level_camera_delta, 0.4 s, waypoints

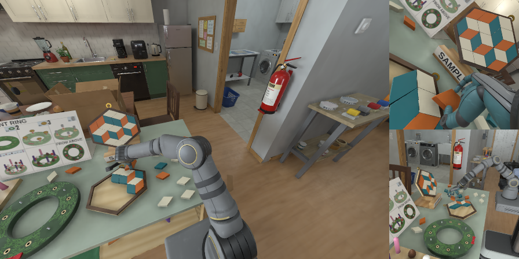R -347 593 429, -2 100 -2, -46 0 89, 21, tips 14 16 91, 14 61 92, 6 38 54. Base. Camera 1449, 0 63 78, 100 0 0

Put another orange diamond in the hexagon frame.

R418500436500464502485t500504499i501495499m500500500 B500500500
